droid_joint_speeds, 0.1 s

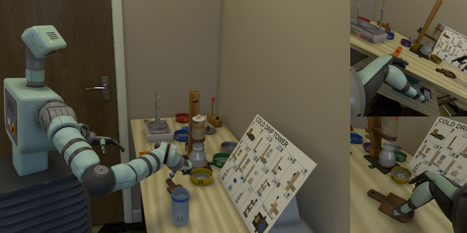R joints 0 73 -1 111 84 -51 53, 454 -389 887, 8 43 -90, 98 -19 -1, 53, tips 13 -5 105, 13 83 106, 6 37 62. L joints -4 16 -36 132 27 -52 88, 334 -22 876, 8 -92 -39, -99 -13 11, 81, tips 13 10 103, 18 -89 104, 3 -90 105. Torso joints 238. Base. Camera -231 -1347 1570, 53 77 -35, 83 -56 0

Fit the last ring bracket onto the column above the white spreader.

[0.04, -0.16, -0.17, -0.04, -0.20, 0.05, -0.07, 0.35, 0.000, 0.000, 0.000, 0.000, 0.000, 0.000, 0.000, 0.000, 0.000, 0.00, 0.00, 0.00, 0.00, 0.01, 0.00, 0.00, 0.00, 0.000, 0.000, 0.000, 0.000, 0.000, 0.000, 0.000, 0.000, 0.000, 0.000, 0.000, 0.000, 0.00]
